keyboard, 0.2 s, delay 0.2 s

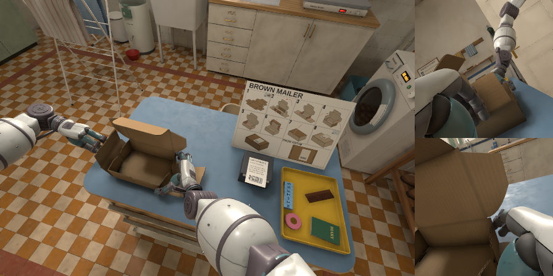R -130 697 357, -73 65 23, 32 2 95, 119, tips 22 -21 143, 30 151 139, 5 150 141. L -406 670 442, 60 78 -19, -76 63 17, 36, tips 21 -29 154, 30 -86 155, 6 -86 154. Base. Camera 730, 4 79 61, 100 -5 0

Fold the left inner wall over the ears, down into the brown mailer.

L> d13 r5 s4 k1 l2
